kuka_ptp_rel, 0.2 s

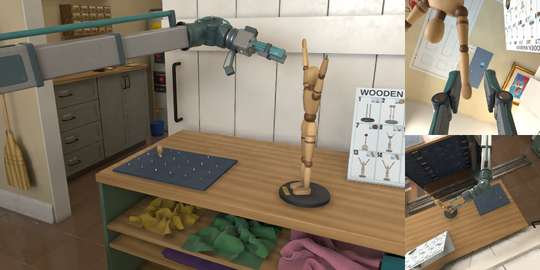R joints 27 97 186 186 -68 -66 48, 787 -594 382, 0 -96 -30, 89 14 -43, 28. Torso joints 703. Base. Camera -230 -880 474, 84 45 -30, 46 -89 -2

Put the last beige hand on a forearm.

PTP_REL {A1 -1.86, A2 -0.18, A3 -8.6, A4 -8.5, A5 5.42, A6 -2.31, A7 -1.20}
